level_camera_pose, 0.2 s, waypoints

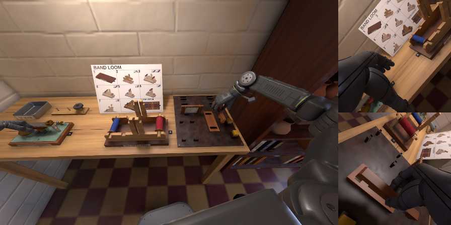R 282 446 449, 11 99 8, -99 11 -3, 12, tips 12 28 105, 19 52 103, 3 52 102, -9 34 56, -18 33 50. L -454 304 164, 0 100 0, -18 0 -98, 81, tips 13 10 103, 18 -89 104, 3 -90 105, -11 -90 102, -24 -88 86. Base. Head -14 46. Camera 541, 0 72 70, 100 0 0
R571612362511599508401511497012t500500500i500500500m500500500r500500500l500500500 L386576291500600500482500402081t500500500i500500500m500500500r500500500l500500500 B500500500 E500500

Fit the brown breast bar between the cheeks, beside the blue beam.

R556600359511599508401511497000t500511497i500496499m500496498l501500500
